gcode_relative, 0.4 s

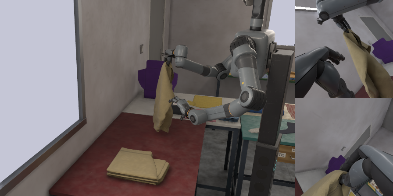R 594 -33 512, 40 -36 -84, 62 -57 54, 1, tips 13 35 124, 24 50 125, 6 55 126, -13 48 121. L 395 181 287, 65 -46 -60, -55 27 -79, 96, tips 17 13 122, 29 -106 123, 6 -107 125, -18 -107 121. Base. Camera -267 1720 911, 47 -82 -32, -86 -50 3

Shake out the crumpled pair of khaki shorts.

T1 G91 G1 X18.2 Y6.0 Z0.1 A-0.4 B-0.4 C-0.2 S0.0
T2 G91 G1 X-14.7 Y-58.6 Z-21.4 A-4.3 B-5.1 C9.7 S96.0
